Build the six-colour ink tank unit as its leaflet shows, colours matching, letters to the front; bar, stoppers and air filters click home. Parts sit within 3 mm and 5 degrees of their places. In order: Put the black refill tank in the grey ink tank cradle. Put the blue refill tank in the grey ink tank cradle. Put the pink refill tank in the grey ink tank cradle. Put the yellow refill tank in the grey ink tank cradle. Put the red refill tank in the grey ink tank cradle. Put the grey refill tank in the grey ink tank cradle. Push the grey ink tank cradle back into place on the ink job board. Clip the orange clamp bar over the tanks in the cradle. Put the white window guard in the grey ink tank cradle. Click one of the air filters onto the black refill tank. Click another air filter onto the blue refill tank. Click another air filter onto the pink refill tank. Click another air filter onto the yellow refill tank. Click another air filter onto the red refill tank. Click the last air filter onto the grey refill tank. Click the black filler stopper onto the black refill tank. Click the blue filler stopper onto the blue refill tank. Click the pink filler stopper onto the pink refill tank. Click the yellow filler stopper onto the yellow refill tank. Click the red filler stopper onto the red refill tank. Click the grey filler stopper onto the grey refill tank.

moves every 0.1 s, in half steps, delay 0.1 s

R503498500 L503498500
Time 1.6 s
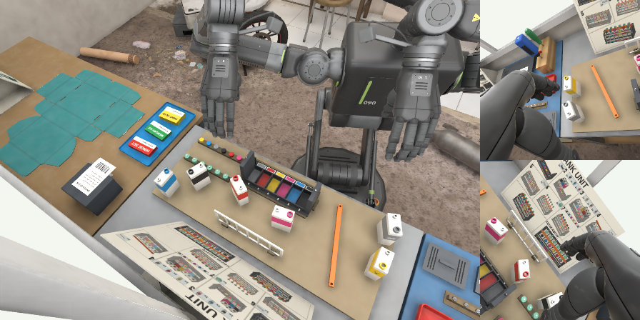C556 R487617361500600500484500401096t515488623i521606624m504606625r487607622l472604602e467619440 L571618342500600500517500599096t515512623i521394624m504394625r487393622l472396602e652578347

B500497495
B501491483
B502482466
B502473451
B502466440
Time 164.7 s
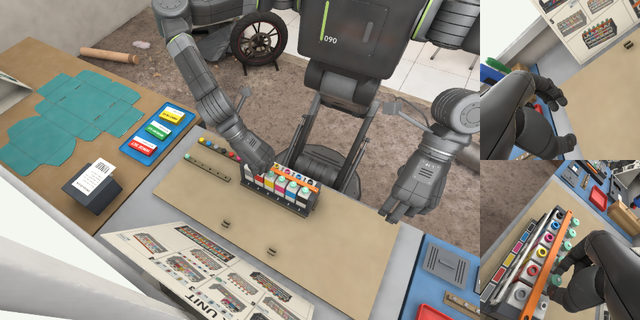C556 R502661351500600499584499446005t515532624i516559625m507545564r490541558l479541552e449593430 L571641313500600500554500584040t515481624i524426625m506426625r490459566l478461559e664585336

R500500503t501513496i502489497r499501500
R500506503t502519493i503483494r499501499
R500512503t502519493i503482493m500500499l500501499
R499518504t502519493r500501499
R497520506i503482493m500500499r500501499
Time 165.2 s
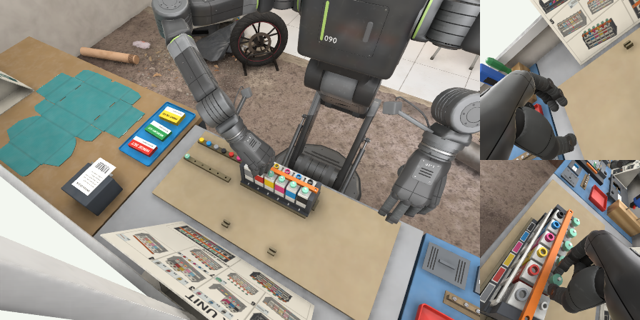C556 R503662351501600499584499446004t515533624i516558625m507545564r490542557l479541552e449594430 L571641313500600500554500584040t515481624i524426625m506426625r490459566l478461559e664585336

R497520506
R499514504
R499510504
R499508504
hold
hold
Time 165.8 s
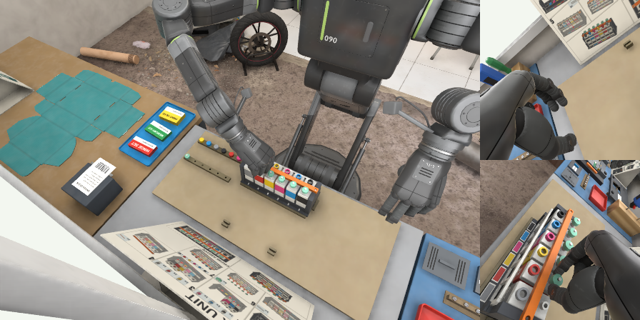C556 R502662351501600499584499446004t515533624i516558625m507545563r490543556l478542551e449594430 L571641313500600500554500584040t515481624i524426625m506426625r490459566l478461559e664585336

R499506504t501510497i501491497e503492494
R499502504t500501500i500499500e503490494
R500500503t500499500i500501500e500498500
R500492503t500498500i500501500
R499474504t500498500i500502500
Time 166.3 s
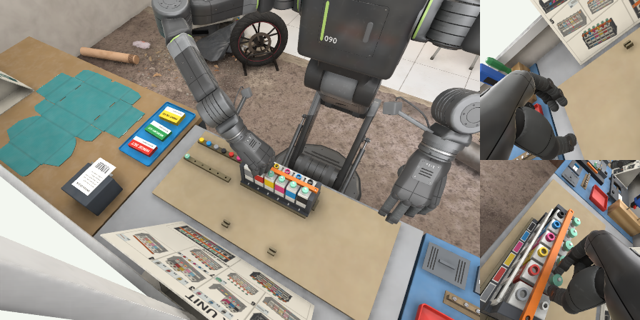C556 R502662351500600499584499446007t514531624i516560626m507545563r490543556l478542551e449593430 L571641313500600500554500584040t515481624i524426625m506426625r490459566l478461559e664585336

R492456506500504500500t500498500i499502500
R463456520500522500500
R431466536500540500500t501500500i500503500m500500502r500499502l500499501e475466574
R408482547500554500500t501500500m500499507r500498506l501497503e477468592
R400494550500560500500m500499505r500498506l501498505e481480596
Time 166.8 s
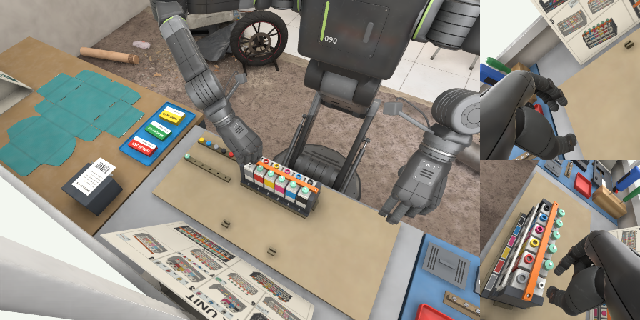C556 R493653356500600499572500431010t515529624i515563626m507545564r490542558l478541552e446588439 L571641313500600500554500584040t515481624i524426625m506426625r490459566l478461559e664585336

R396500552500564500500r500499503l500499503e487488596
R394500550500564500500m500499504r500500502l500500502e492492593
R396498552500562500500r500500502l500500502e498496588
R396500552500562500500r500499503e502502581
R397500550501562501500m499500502r500500502l500500502
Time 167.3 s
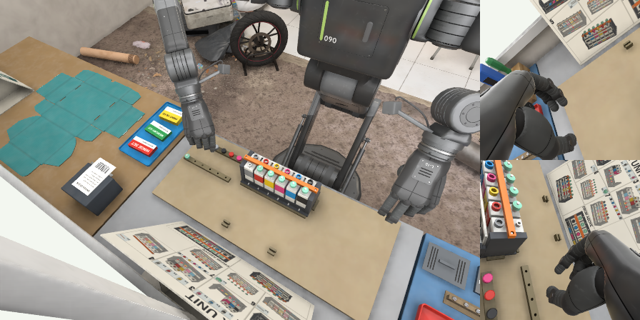C556 R465653369500600499523499403009t515529624i515565626m507543572r490541564l478539557e443584464 L571641313500600500554500584040t515481624i524426625m506426625r490459566l478461559e664585336

R399504549503562500500m499501502r500500502l500500502
R411526542503554500500
R430558535500542500500m500501501
R462588519500524500500
R486602506
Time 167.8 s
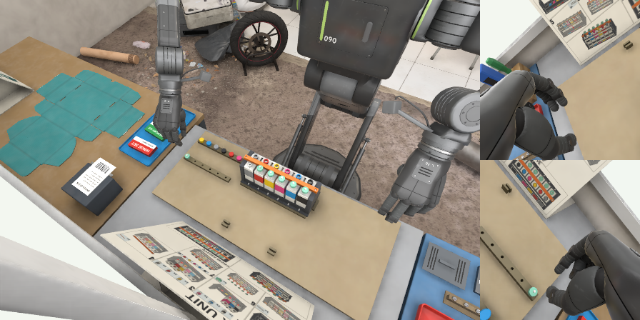C556 R443662380501600499477500403010t515529624i516565626m506543574r490540566l478539559e444589478 L571641313500600500554500584040t515481624i524426625m506426625r490459566l478461559e664585336

R500596500
R503576500500500503500
R503552500
R503528500
R500510500
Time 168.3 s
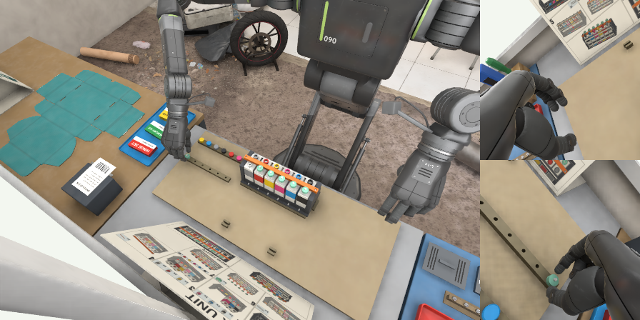C556 R442682380500600500475500403010t515529624i516565626m506544574r490540566l478539559e443596473 L571641313500600500554500584040t515481624i524426625m506426625r490459566l478461559e664585336

R500502500
hold
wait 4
R501496499
hold
hold
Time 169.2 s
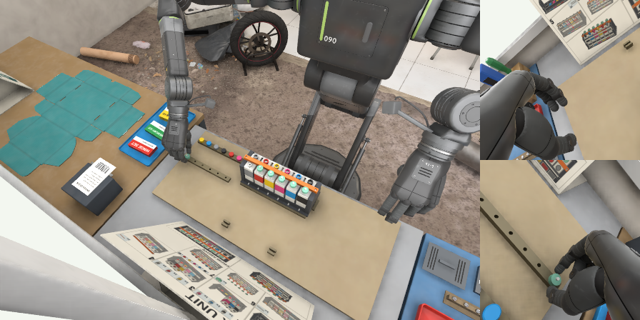C556 R442683380500600500475500403010t515529624i516565626m506544574r490540566l478539559e443596472 L571641313500600500554500584040t515481624i524426625m506426625r490459566l478461559e664585336

hold
R501502501t500504501i500494500
R501504501
Rt500504500i500493500
Ri500497499
Rt500507498i501493498m500500499r500500499l501500499
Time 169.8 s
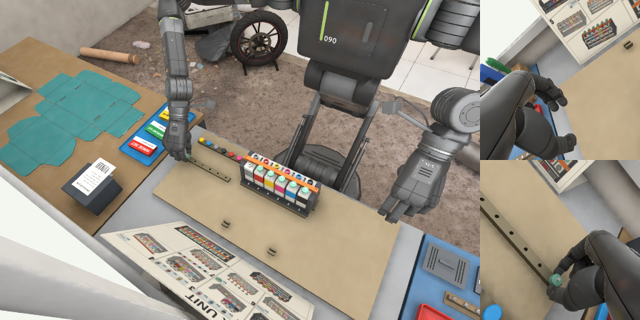C556 R442684380500600500475500403006t515531625i515560626m506544574r490540566l478539559e443597472 L571641313500600500554500584040t515481624i524426625m506426625r490459566l478461559e664585336

Rt501509497i502492497m500500497r500500497l501500497
Ri502491497
Rm500500497r500500497l501500497
R501490499t501508498m500500497r500500497l500500498
R501480499m500500497l500500498
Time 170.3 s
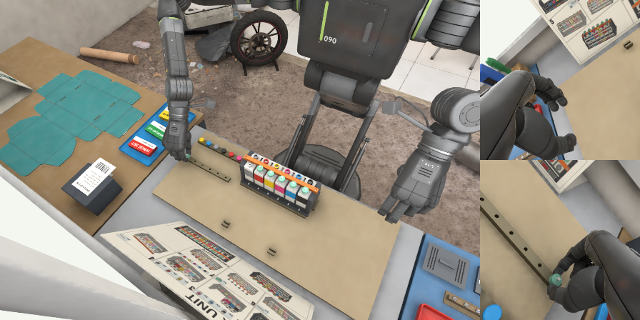C556 R442684380500600500475500403004t515532624i516559626m506544571r490540563l479539556e443597472 L571641313500600500554500584040t515481624i524426625m506426625r490459566l478461559e664585336

R501462501m500500497r500500497l500501498
R501444501
R500416500i500492498m500500497r500501498l500501498
R504396499500496500500
R518394493500486500500
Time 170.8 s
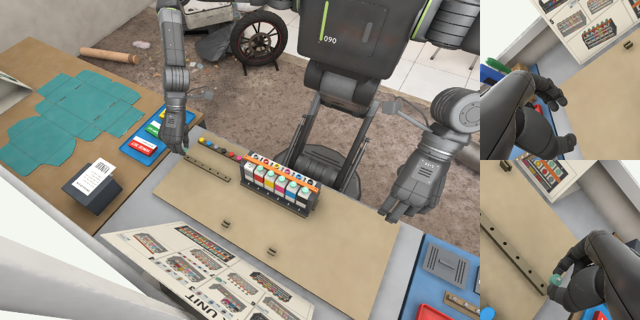C556 R442675380500600500475500403005t515532624i516559626m506544568r490540560l479540553e443593476 L571641313500600500554500584040t515481624i524426625m506426625r490459566l478461559e664585336

R539406483500474500500m500501498r500501499l500501499e503470500
R568446471501456499500e498470473
R589478458501440499500e494480449
R599498454500432500500e494492432
R599498454500432500500
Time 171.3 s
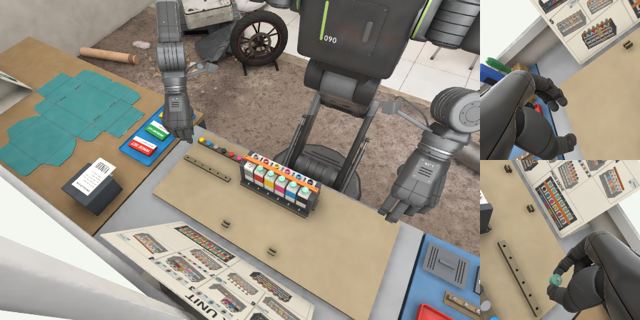C556 R455654374500600500506500400005t515532624i516559626m506545564r490542558l478541552e443587473 L571641313500600500554500584040t515481624i524426625m506426625r490459566l478461559e664585336

R599500457500432500500
R600498455500432500500
R600498455499432499500
R599500457499434499500e513512404
R585510463499442499500
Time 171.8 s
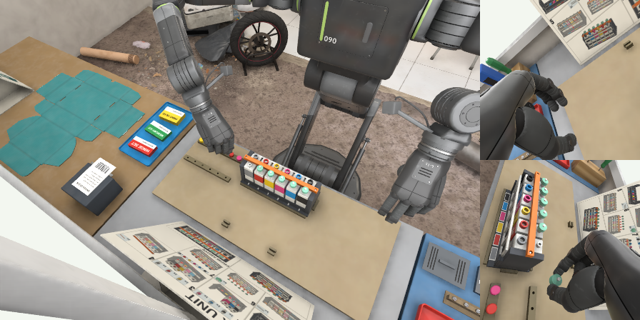C556 R481653362500600500562500422005t515532624i516559626m506545564r490542558l478542552e443588452 L571641313500600500554500584040t515481624i524426625m506426625r490459566l478461559e664585336

R563518473500456500500
R535522487500474500500
R511518497
R500510503
hold
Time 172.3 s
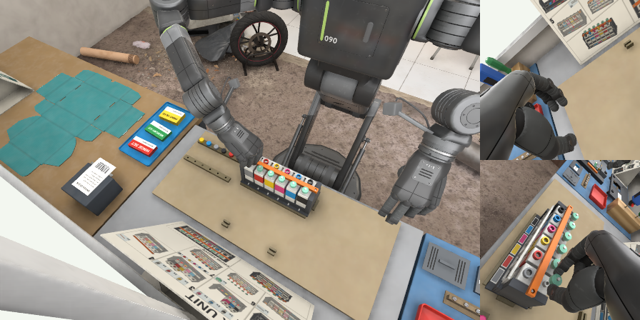C556 R495657356500600500585500447005t515532624i516559626m506545564r490542558l478542552e447592436 L571641313500600500554500584040t515481624i524426625m506426625r490459566l478461559e664585336

hold
hold
hold
R501502501
R501504501
R500508503
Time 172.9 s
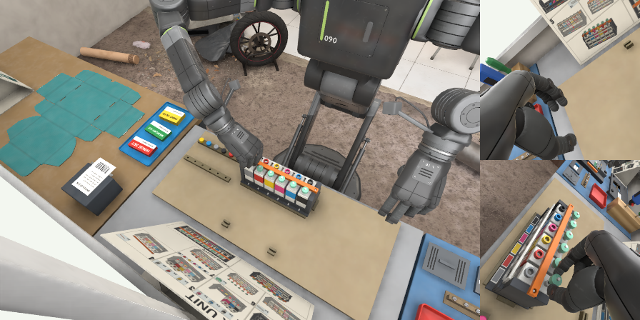C556 R495659356500600500585500447005t515532624i516559626m506545564r490542558l478542552e447592436 L571641313500600500554500584040t515481624i524426625m506426625r490459566l478461559e664584336

R500510503
R500508503
R499504501
hold
hold
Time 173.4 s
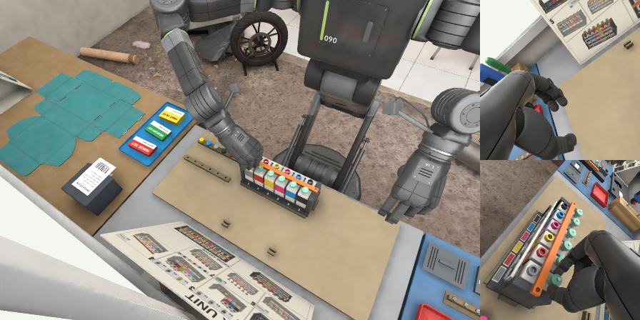C556 R495661356500600500585500447005t515532624i516559626m506545564r490542558l478542552e447594436 L571641313500600500554500584040t515481624i524426625m506426625r490459566l478461559e664584336

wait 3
R501498504
hold
hold
R499498501
hold
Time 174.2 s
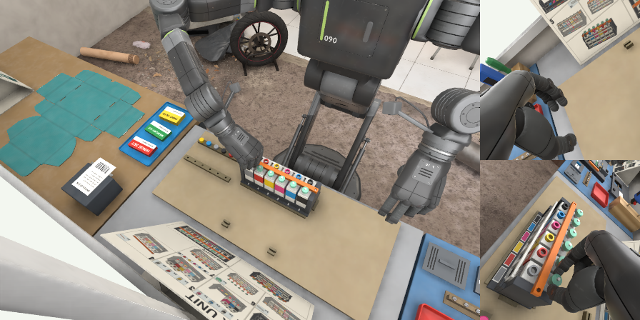C556 R495661356500600500585500447005t515532624i516559626m506545564r490542558l478542552e447594436 L571641313500600500554500584040t515481624i524426625m506426625r490459566l478461559e664584336

Rt502510497i502490496
R500504503t503516495i503484494l500500501
R500510503t503520493i504481492r499501499l501500500
R500514503m500500499l500500499
R500520506r500501498
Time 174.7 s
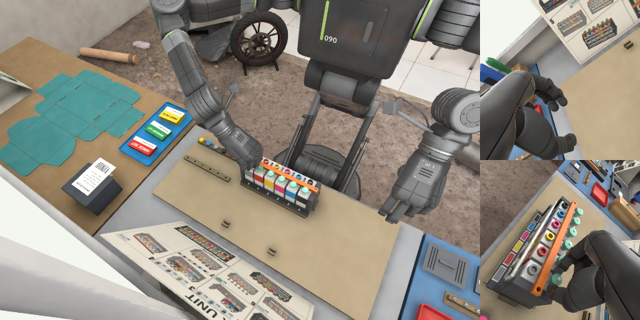C556 R495662356500600499584500447004t516533624i518558626m506545564r490542558l478542552e447594436 L571641313500600500554500584040t515481624i524426625m506426625r490459566l478461559e664584336

R500520506t502519494m500500499
hold
R500512506
R500508506e501496496
R500508506t504519494
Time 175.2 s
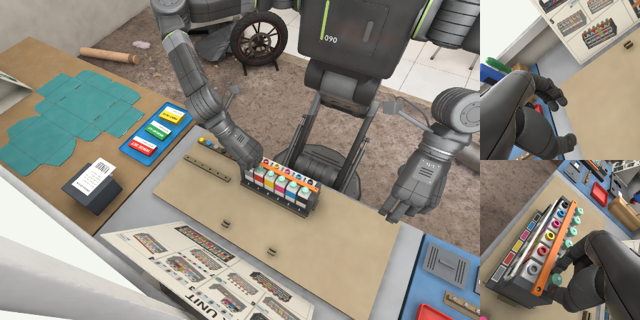C556 R495662356500600499584499446004t515533624i519558625m506545563r490543556l478542551e447595436 L571641313500600500554500584040t515481624i524426625m506426625r490459566l478461559e664585336

hold
hold
R500506506t502510498i500490497
R500502506t499500500i500499500
R500500506t500499500i500501500
R500494506t500498500i500501500
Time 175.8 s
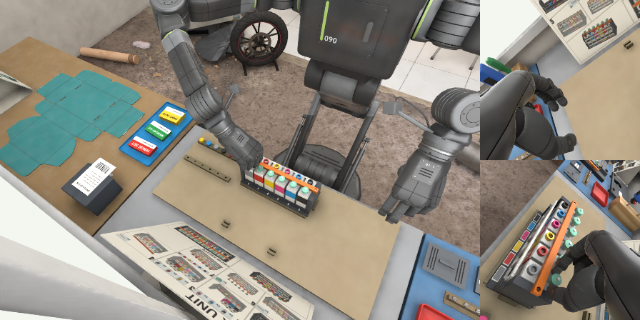C556 R495662356500600500585500447006t515532625i519559626m506545563r490543556l478542551e447594436 L571641313500600500554500584040t515481624i524426625m506426625r490459566l478461559e664585336

R500474506t500498500i500502500
R496454507500506500500t500498500i500502500
R482454524500528500500i500502499
R469468543500550500500i498503500m500499504r500499502l500499503e486456574
R458484554500566500500m500500506r500498506
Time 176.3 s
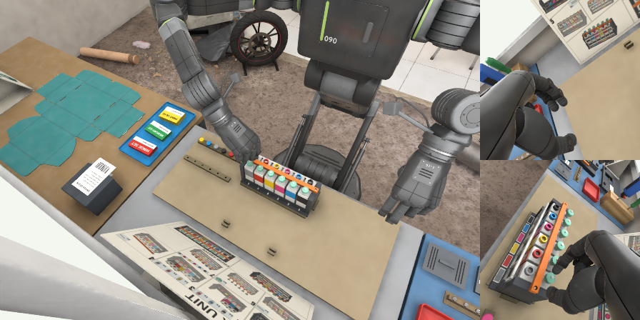C556 R493655359500600500577500436010t515529625i519562625m506545563r490543556l478541551e445590441 L571641313500600500554500584040t515481624i524426625m506426625r490459566l478461559e664585336

R455494560500572500500i497502500m500500506r500499505l501498506
R457500558500572500500m500500506
R458498557500572500500m500500502r500500502l500500503
R457500556500572500500i499500500m500500502r500500502l500500502
R457504556500572500500m500500502
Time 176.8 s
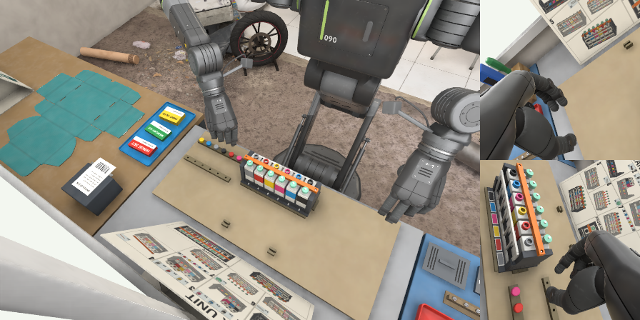C556 R481653374500600500523500403011t515529625i516565625m506544571r490541562l478540557e443583463 L571641313500600500554500584040t515481624i524426625m506426625r490459566l478461559e664584336

R458522551500568500500r500500502
R464546546500560500500l501500501
R478582526500536500500m500499501r500500502e496532499
R492606509r500499501
R500604500r500499501
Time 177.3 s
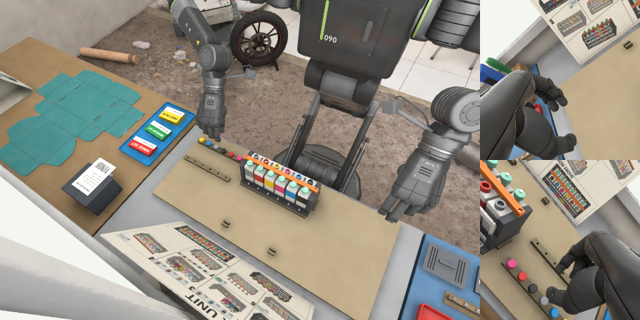C556 R473666385500600499475500403011t515529625i515565626m507544574r490541565l479539559e443590475 L571641313500600500554500584040t515481624i524426625m506426625r490459566l478461559e664584336

R500584500
R500556500
R501530501
R501512501500502500500
hold
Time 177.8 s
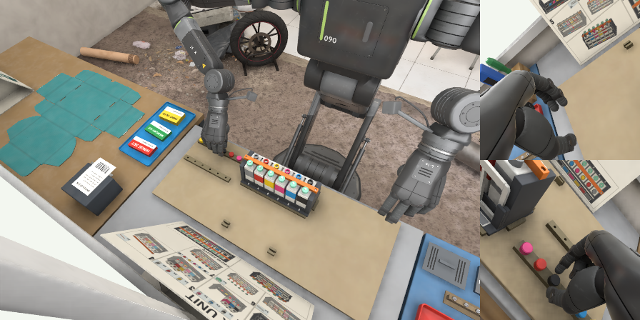C556 R473683385500600500476500403010t515529625i515565626m507543574r490540566l479539559e442598469 L571641313500600500554500584040t515481624i524426625m506426625r490459566l478461559e664585336

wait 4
R499498499
hold
hold
hold
R500500500t500506500i500494500
R501502501
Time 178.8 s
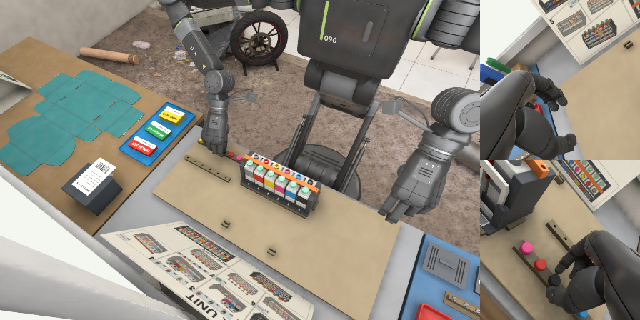C556 R472683384500600500475500403010t515529625i515565626m507543574r490540566l479539559e442599469 L571641313500600500554500584040t515481624i524426625m506426625r490459566l478461559e664585336

R503502500i501494500
Rt500502499i500497499
R500500500t501506498i501493498m500500499r500500499l500500499
Rt501508497i501492497m500500497r500500497l500500497
Rt501509498
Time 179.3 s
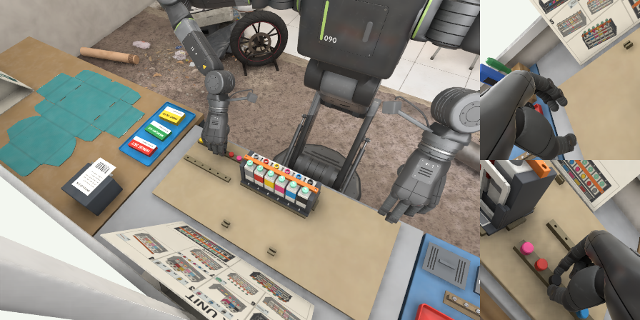C556 R473684384500600500475500403005t514532625i515560626m507543574r490540565l479539559e442599468 L571641313500600500554500584040t515481624i524426625m506426625r490459566l478461559e664585336

Rm500500497r500500497
R500492500m500500497r500500497l501501498
R500482500t502508498m500500497l501501498
R500462500m500500497r500500497l500501498
R500442500
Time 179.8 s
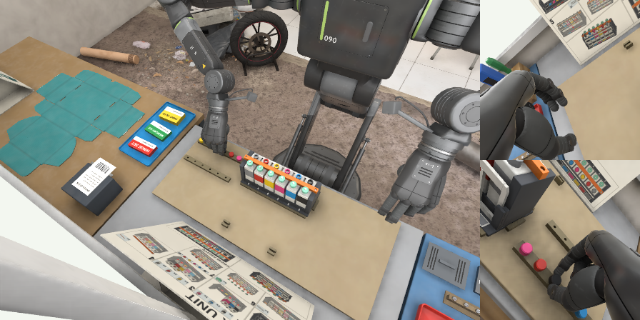C556 R473682384500600500475500403004t515533625i516560625m507544569r490540561l479540555e442598469 L571641313500600500554500584040t515481624i524426625m506426625r490459566l478461559e664585336

R501414501t501508498m500500497r500501498l500500498
R504394499500498500500
R521392487500488500500
R542412471500476500500m500501499r499501499l500501499
R569446453500460500500
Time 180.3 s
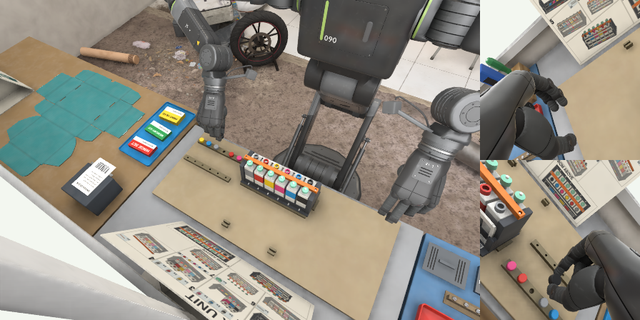C556 R474660383500600499478499402004t515533625i516560625m507544565r491541558l479540553e443591475 L571641313500600500554500584040t515481624i524426625m506426625r490459566l478461559e664585336

R587480437500450500500
R596496431501444499500e505472390
R598498431500444500500
R597498433500444500500
R597498433499444499500
